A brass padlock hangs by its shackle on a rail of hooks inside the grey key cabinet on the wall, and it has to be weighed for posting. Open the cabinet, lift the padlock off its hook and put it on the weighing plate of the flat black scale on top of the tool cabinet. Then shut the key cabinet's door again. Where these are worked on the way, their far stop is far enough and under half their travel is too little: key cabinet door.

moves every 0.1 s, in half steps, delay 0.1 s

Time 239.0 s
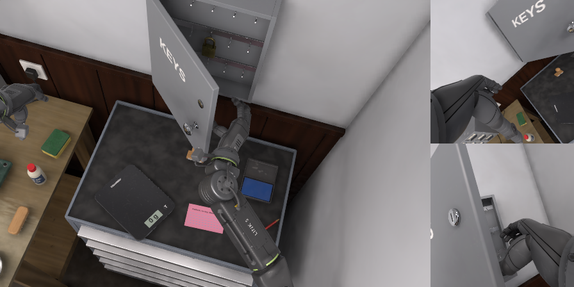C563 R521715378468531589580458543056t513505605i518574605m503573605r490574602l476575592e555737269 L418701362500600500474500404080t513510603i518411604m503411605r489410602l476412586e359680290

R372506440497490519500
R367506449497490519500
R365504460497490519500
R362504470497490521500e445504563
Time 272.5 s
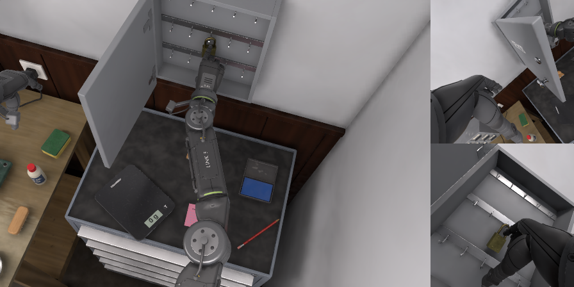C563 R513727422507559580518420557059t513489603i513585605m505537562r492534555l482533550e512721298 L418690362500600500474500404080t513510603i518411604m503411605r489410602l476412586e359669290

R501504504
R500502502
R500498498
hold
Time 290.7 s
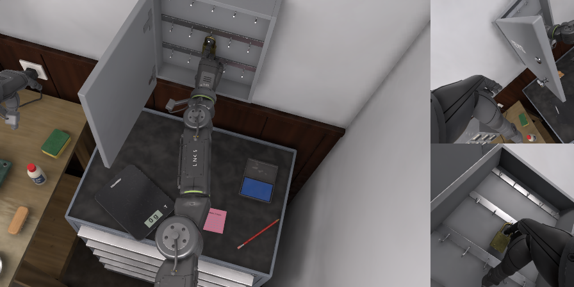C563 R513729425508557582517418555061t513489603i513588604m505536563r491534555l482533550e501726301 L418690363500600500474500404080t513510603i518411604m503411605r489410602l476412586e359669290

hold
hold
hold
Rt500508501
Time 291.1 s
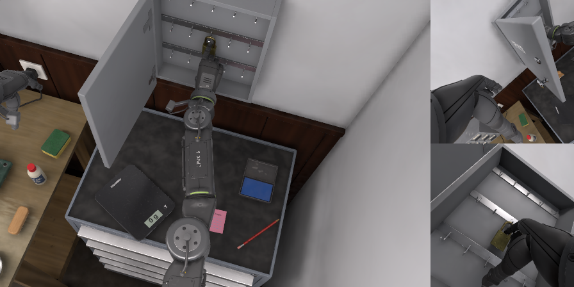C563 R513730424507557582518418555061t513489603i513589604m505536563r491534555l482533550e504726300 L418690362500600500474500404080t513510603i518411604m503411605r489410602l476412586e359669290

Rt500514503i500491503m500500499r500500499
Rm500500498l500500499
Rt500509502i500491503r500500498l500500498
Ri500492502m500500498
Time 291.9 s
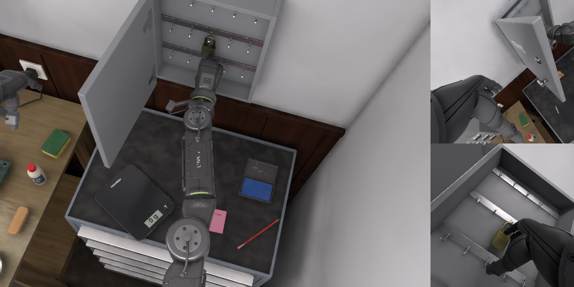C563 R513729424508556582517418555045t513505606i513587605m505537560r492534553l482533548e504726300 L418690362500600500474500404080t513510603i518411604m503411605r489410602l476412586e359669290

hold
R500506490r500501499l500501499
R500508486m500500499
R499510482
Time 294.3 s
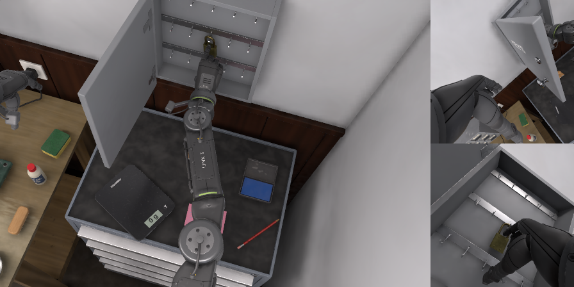C563 R512728423507557582517418555058t513491604i513586605m505537562r492534556l482533550e511724299 L418690362500600500474500404080t513510603i518411604m503411605r489410602l476412586e359669290

R501500496
R501502496t500499500
R501504496
R501502496
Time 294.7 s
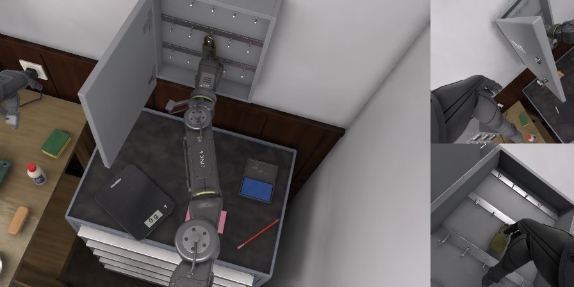C563 R513728424507557582517418555061t513489603i513589604m505537562r492534556l482533550e509724300 L418690363500600500474500404080t513510603i518411604m503411605r489410602l476412586e359669290

hold
R501500494
hold
hold
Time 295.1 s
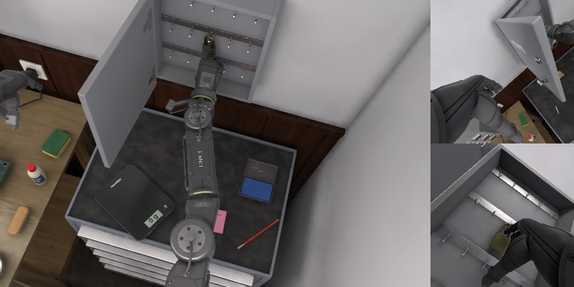C563 R513728424507557582517418555061t513489603i513589604m505537562r492534556l482533550e506725300 L418690362500600500474500404080t513510603i518411604m503411605r489410602l476412586e359669290

hold
hold
R503496493
Re453506507
R503500493e466506505
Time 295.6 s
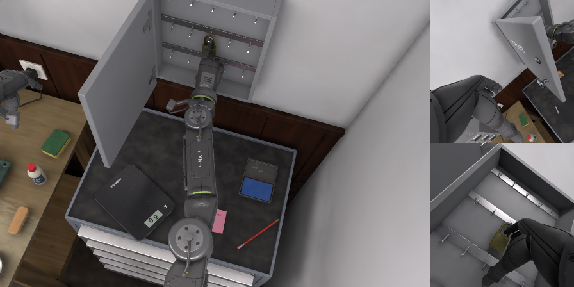C563 R513728424507557582518418555061t513489603i513589604m505537562r492534556l482533550e506725300 L418690362500600500474500404080t513510603i518411604m503411605r489410602l476412586e359669290

R500504490e498504500
R500508490
R502508490
R502506490
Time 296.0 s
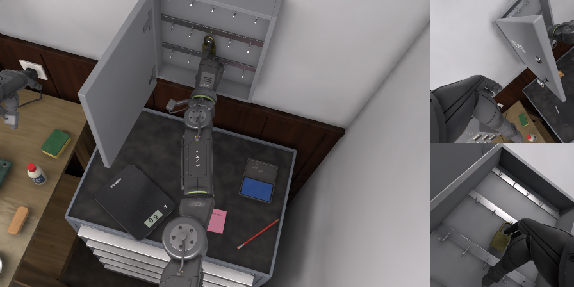C563 R513729425508557582517418555061t513489603i513589604m505537562r492534556l482533550e504726301 L418690363500600500474500404080t513510603i518411604m503411605r489410602l476412586e359669290

hold
hold
Rt500505501
Rt500507501
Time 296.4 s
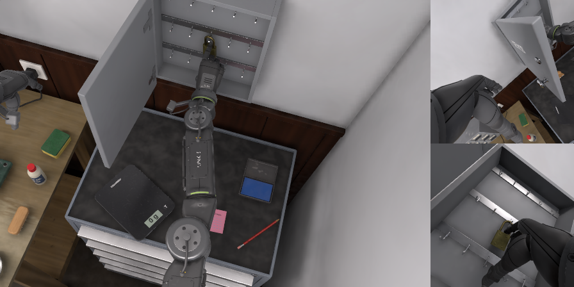C563 R513730424507557582517418555061t513490603i513590603m505537562r492534556l482533550e504726300 L418690362500600500474500404080t513510603i518411604m503411605r489410602l476412586e359669290

Rt500506501
hold
hold
hold
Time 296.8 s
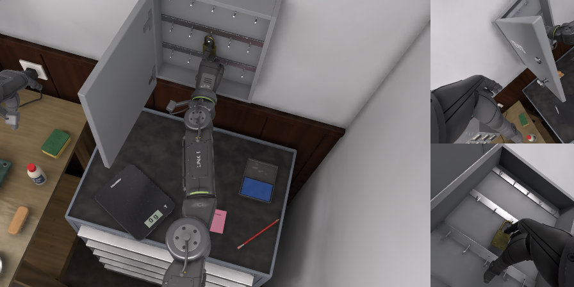C563 R513730424507557582517418555055t513496604i513590603m505537562r492534556l482533550e504726300 L418690362500600500474500404080t513510603i518411604m503411605r489410602l476412586e359669290

Rt500499501i500495502
Rt500504502i500491503m500500499r500500499l500500499
Rm500500498r500500498
Rt500504501i500491502l500500498
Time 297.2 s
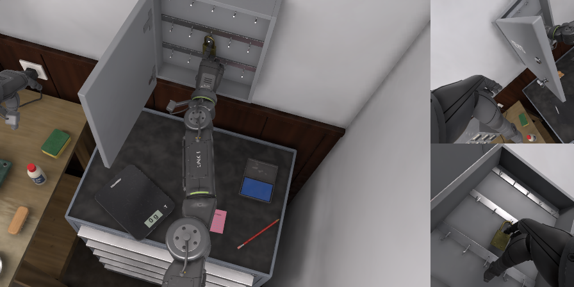C563 R513730424507556582517418555052t513498605i513588604m505537562r492534555l482533550e504726300 L418690362500600500474500404080t513510603i518411604m503411605r489410602l476412586e359669290

Rt500503500r500501498
Rm500500499
Rt500501500i499492502
hold
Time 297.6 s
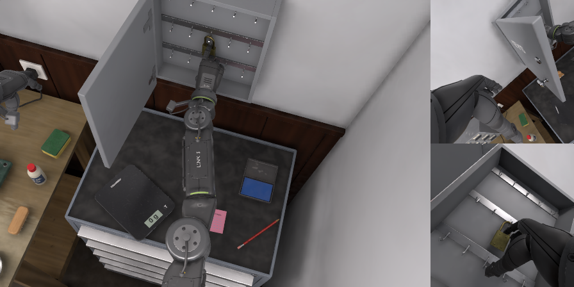C563 R513729424508556582517418555048t513502606i513587604m505537560r492534553l482533548e505726300 L418690362500600500474500404080t513510603i518411604m503411605r489410602l476412586e359669290

hold
hold
R503504491m500500499r500500499
Rl500501499
R503502491
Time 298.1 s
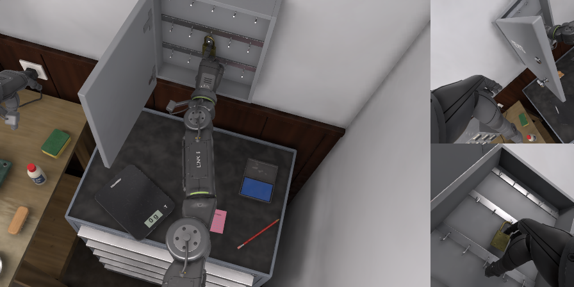C563 R513729424508556582517418554048t513502606i513587604m505537559r492534552l482533548e505726300 L418690362500600500474500404080t513510603i518411604m503411605r489410602l476412586e359669290

R501500492
R500498490
R498496486
R500494484
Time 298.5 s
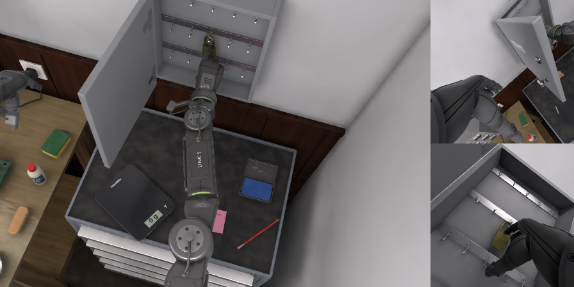C563 R513729424508556582517418555048t513502606i513587604m505537559r492534552l482534547e506725300 L418690362500600500474500404080t513510603i518411604m503411605r489410602l476412586e359669290

R499492482
R499492480t500501500i500490502
R497490480t500503500
R495490482t500504500i500491502
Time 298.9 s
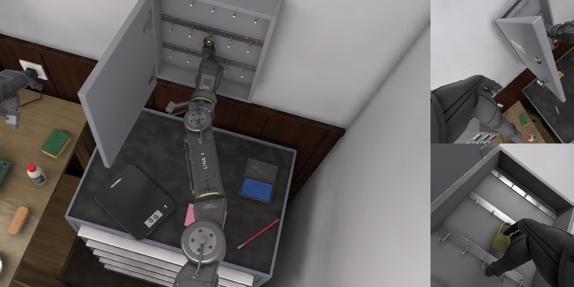C563 R513728422508556582517418555045t513503606i513583605m505537559r492534552l482534547e514723298 L418690362500600500474500404080t513510603i518411604m503411605r489410602l476412586e359669290

R498490484t500505500i500491502
R498490486t500505500i500490502
R500490486t500505500i500489502
R498490486t500505500i500488502m500500499r500500499
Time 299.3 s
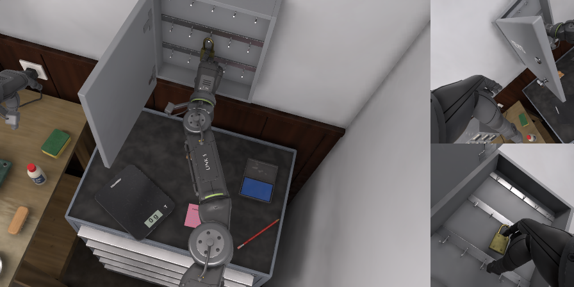C563 R512727421508557582518418555038t513508606i513580606m505537559r492534552l482534547e516722297 L418690363500600500474500404080t513510603i518411604m503411605r489410602l476412586e359669290

Rt500505500i500488501l501500499
R499494490t500505500i500487501
Rm500500499r500500499
Rt500505499i500495499l500500499
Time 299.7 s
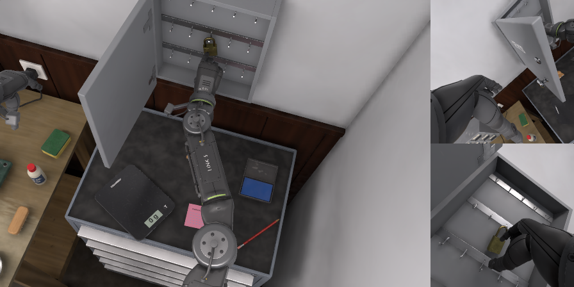C563 R512726420508557582518418555025t513514606i513566608m505537558r492534551l482534546e518722296 L418690362500600500474500404080t513510603i518411604m503411605r489410602l476412586e359669290

R501496496t500491498i500513497m500500505r500499504l500499504
R502494498t500495499i500508498
R502492498t500501499i500502498
R502492498t500505499i500492499
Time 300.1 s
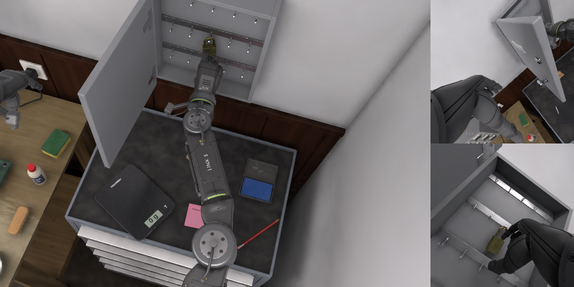C563 R512725420507557582518418555033t513510605i513573606m505536562r492533555l482533550e518721297 L418690363500600500474500404080t513510603i518411604m503411605r489410602l476412586e359669290

Rt500505500i500490500
Rt501515498i501488499m500500499l500500499
Rt500501500i500499500m499500500l501500500
Rt500505499i500493499m500500499l500500499
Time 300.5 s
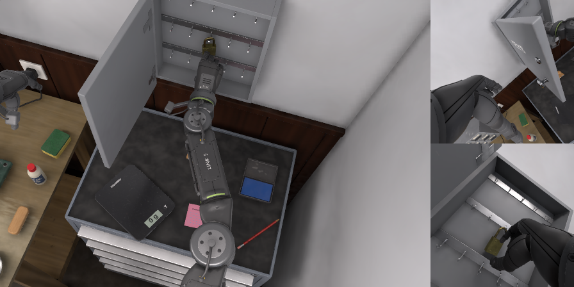C563 R512725420507557582518418555016t514521604i513560605m505537562r492533555l482533550e517721297 L418690362500600500474500404080t513510603i518411604m503411605r489410602l476412586e359669290

Rt499494500i499503500m500500501l500500501
hold
Rt499496501
hold
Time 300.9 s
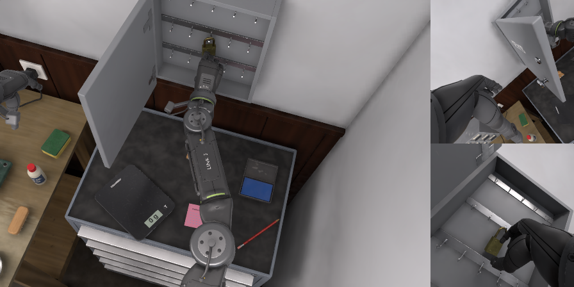C563 R512725421507557582518418555020t513517604i513562605m505537563r492533555l482533550e517721297 L418690362500600500474500404080t513510603i518411604m503411605r489410602l476412586e359669290

hold
R501498496
hold
hold
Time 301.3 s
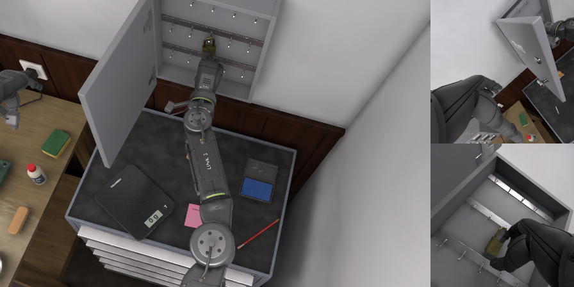C563 R512725421507557582518418555021t512516605i513563605m505537563r492533555l482533551e517721297 L418690362500600500474500404080t513510603i518411604m503411605r489410602l476412586e359669290

R501498496
hold
hold
hold
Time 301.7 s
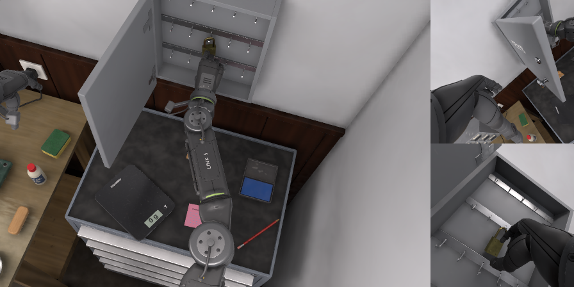C563 R512725421507557582518418555021t512516605i513563605m505537563r492533555l482533551e517721297 L418690362500600500474500404080t513510603i518411604m503411605r489410602l476412586e359669290

R499498494t500498500i500502501
R499498492498500502500t500492500i500508501
Rt500487500i500513500
R500500490t500483500i500516500
R500502490498500500500t500482499i500517499
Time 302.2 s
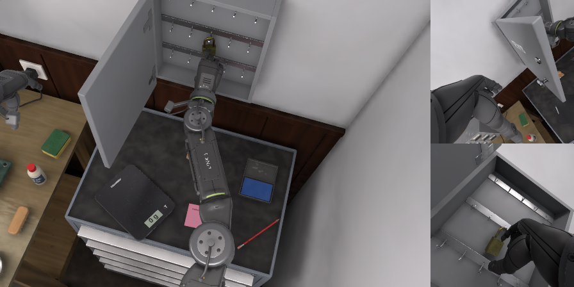C563 R512725421507557582518419555035t512507605i513573606m505537563r492533555l482533551e517721297 L418690362500600500474500404080t513510603i518411604m503411605r489410602l476412586e359669290

Rt500485498i500513498
R501502492
R499502492
R499502492498500500500
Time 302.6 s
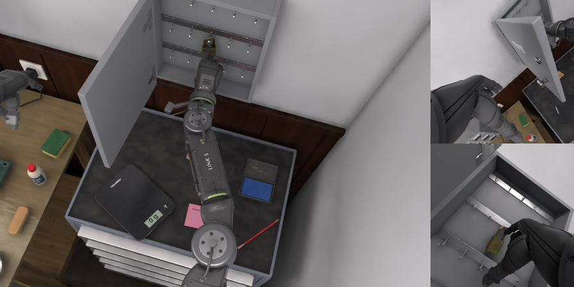C563 R512725420507558581518419556060t512490603i512588604m505537563r492533555l482533551e518721297 L418690362500600500474500404080t513510603i518411604m503411605r489410602l476412586e359669290

R499504492
hold
R499504494498500500500
hold
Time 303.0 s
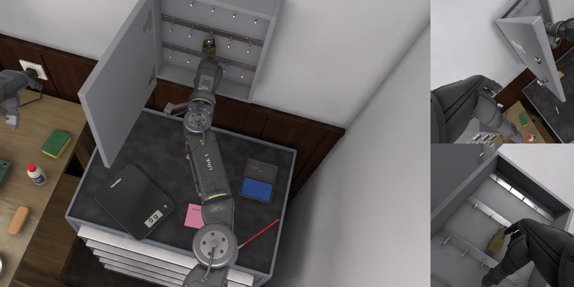C563 R512726420507559581518420557061t512490603i512589604m505537563r492533555l482533551e519721296 L418690362500600500474500404080t513510603i518411604m503411605r489410602l476412586e359669290

R499504494
R499502494498500500500
R501504494
R501502496
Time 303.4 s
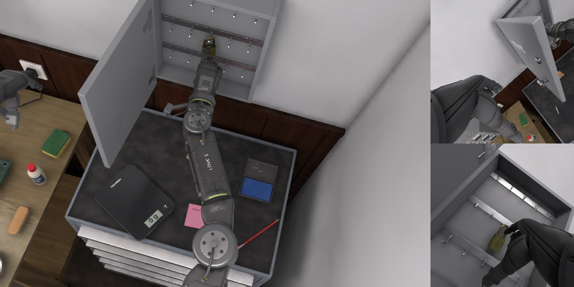C563 R512727420507560580518420558061t512489603i512589604m505537563r492533555l482533551e519721296 L418690362500600500474500404080t513510603i518411604m503411605r489410602l476412586e359669290

R501504496
hold
R500502500
R503500506
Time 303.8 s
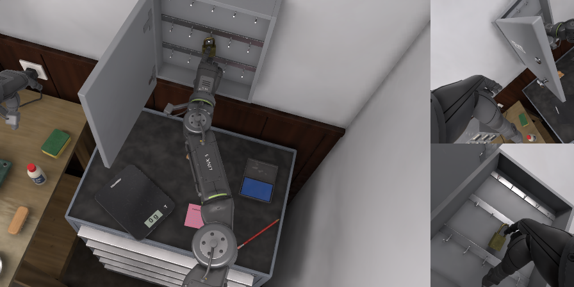C563 R512727420507560580518421558061t512489603i512589604m505537563r492533555l482533551e518721296 L418690362500600500474500404080t513510603i518411604m503411605r489410602l476412586e359669290

R504500512
R504500516
R502502514
R501506510500500500500
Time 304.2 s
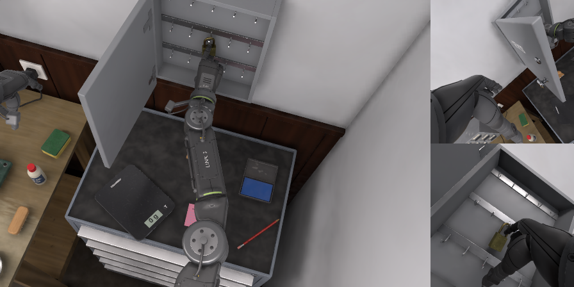C563 R512728423507560580518421558061t512489603i512589604m505537563r492533555l482533551e511722299 L418690362500600500474500404080t513510603i518411604m503411605r489410602l476412586e359669290

R500498502502500500500
R499494496e445510510
hold
R501494492
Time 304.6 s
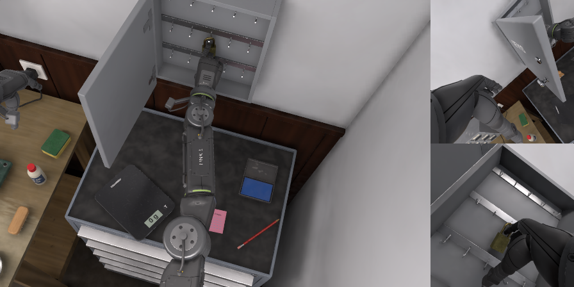C563 R512728424506560580518421558061t512489603i512589604m505537563r492533555l482533551e504724300 L418690363500600500474500404080t513510603i518411604m503411605r489410602l476412586e359669290

hold
hold
hold
R499500490e506500499
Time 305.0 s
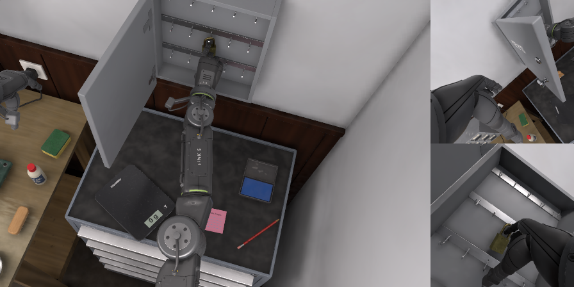C563 R512727424507559580518420558061t512489603i512589604m505537563r492533555l482533551e501724301 L418690362500600500474500404080t513510603i518411604m503411605r489410602l476412586e359669290

R500506490e510502499
R500510490e510504499
R502510490e502506500
Re498504500
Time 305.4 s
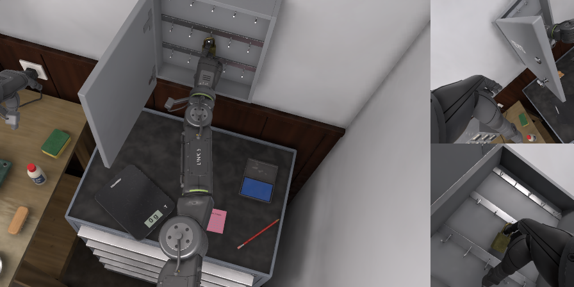C563 R512729424507559580518420558061t512489603i512589604m505537563r492533555l482533551e502724301 L418690362500600500474500404080t513510603i518411604m503411605r489410602l476412586e359669290

hold
R500502490
Rt500507502i500495502
Rt500511503i500488503m500500499l500500499
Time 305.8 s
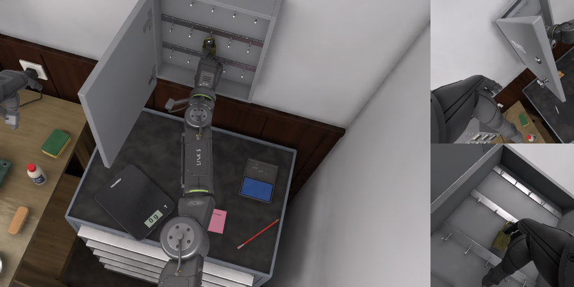C563 R512729424507559580518420558061t512490603i512589604m505537563r492533555l482533551e503724301 L418690362500600500474500404080t513510603i518411604m503411605r489410602l476412586e359669290

Rt500512503i500486504m500500498r500501499l500500498
R501500492m500500497r500501498
Rl500500498
Ri500490502
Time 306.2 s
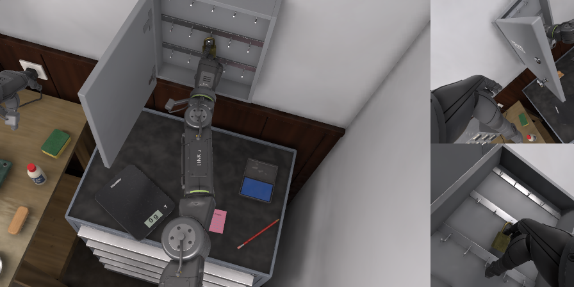C563 R512729424507559580518420557047t512501606i512585605m505537560r492534554l482533549e503724301 L418690362500600500474500404080t513510603i518411604m503411605r489410602l476412586e359669290

Rm500500499
hold
hold
hold
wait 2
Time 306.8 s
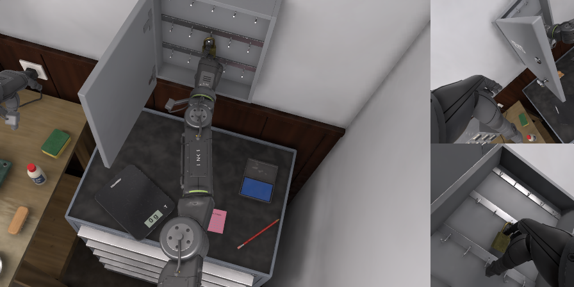C563 R512729424507559581518420557046t512502606i512585605m505537559r492534553l482533548e502724301 L418690362500600500474500404080t513510603i518411604m503411605r489410602l476412586e359669290

Rr500500499
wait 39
R499508494
hold
hold
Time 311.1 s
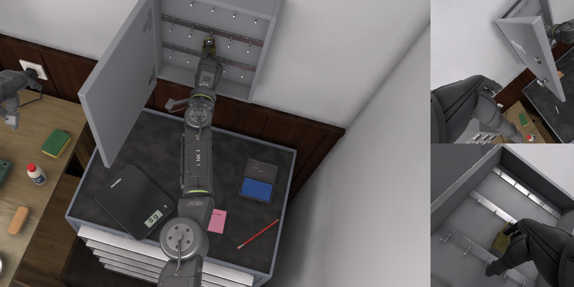C563 R512729424507559581518420557046t512502606i512585605m505537559r492534552l482533548e502724301 L418690362500600500474500404080t513510603i518411604m503411605r489410602l476412586e359669290

R501508494
R501506492
R501504492
R500502490
